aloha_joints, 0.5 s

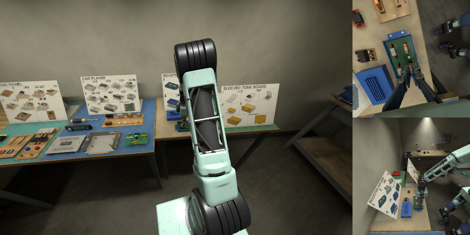R joints -2 38 -14 99 12 45 81, 536 -71 55, 0 1 -100, -99 14 1, 8. Torso joints 376. Base. Head -14 44. Camera 0 115 665, 70 -17 -69, -24 -97 0
[-0.035, 0.668, -0.238, 1.725, 0.218, 0.780, 1.406, 0.06, 0.376, 0.000, 0.000, 0.000, -0.245, 0.767]

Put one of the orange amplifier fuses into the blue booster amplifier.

[-0.025, 0.694, -0.232, 1.723, 0.226, 0.754, 1.395, 0.00, 0.376, 0.000, 0.000, 0.000, -0.248, 0.765]
